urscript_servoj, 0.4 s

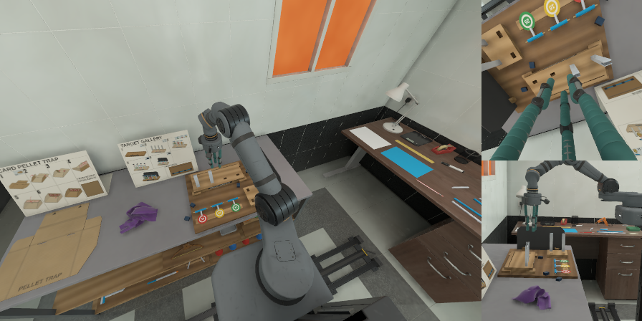R joints 16 -30 49 76 -17 64 -23, 649 70 226, 0 0 -100, -34 94 0, 33. Torso joints 887. Base. Camera 15 143 921, 64 -23 -73, -34 -94 0
servoj([0.2709, -0.5164, 0.8541, 1.3326, -0.2965, 1.1119, -0.4035])
rq_move(189)
set_torso([0.887])
set_base([0.000, 0.000, 0.0000])

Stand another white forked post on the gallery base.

servoj([0.5362, -0.6564, 0.7083, 1.5963, -0.2584, 0.9822, -1.0118])
set_base([0.000, 0.000, 0.0001])
